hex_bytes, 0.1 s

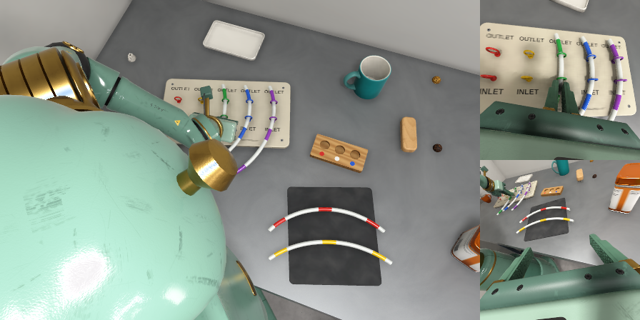R 279 835 -36, -11 55 83, 99 9 7, 110. L -86 932 498, 14 80 58, 97 1 -24, 8. Base. Camera 1823, -4 92 38, 100 4 0

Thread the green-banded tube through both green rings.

8008008008008008000008088027FC800800800B96800800800
